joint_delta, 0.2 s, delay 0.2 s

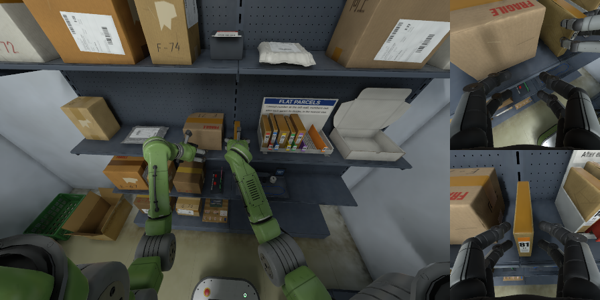R joints -25 -9 65 63 -4 -75 136, 680 -24 1131, 86 -1 -50, -1 -100 1, 45, tips 18 -31 146, 18 31 146, -18 31 147, -18 -31 147. L joints 8 -5 46 93 63 -112 101, 610 156 1123, 65 -36 -67, -49 -87 0, 45, tips 18 31 146, 18 -30 147, -18 -31 146, -18 31 146. Torso joints 790. Base. Head 3 45. Camera 115 6 1639, 70 4 -71, 6 -100 0

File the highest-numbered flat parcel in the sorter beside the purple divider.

R506518486484496519494501t500500500i500500500m500500500r500500500 L500499501501501499500500t500500500i500500500m500501500r500500500 B500500500
